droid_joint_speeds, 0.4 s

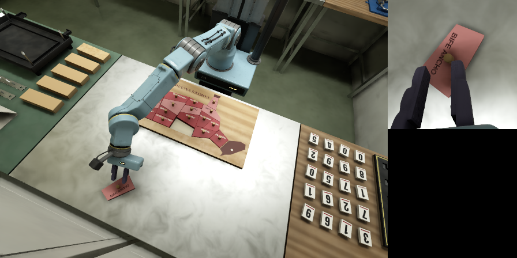R joints 7 67 -13 39 32 41 126, 892 -119 62, 70 11 -70, 14 -99 -1, 26. Torso joints 415. Base. Camera 960 121 697, -48 -10 -87, -38 92 10

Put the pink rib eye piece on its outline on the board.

[-0.02, 0.06, -0.04, -0.08, -0.01, -0.01, 0.07, 0.65, 0.000, 0.000, 0.000, 0.000]
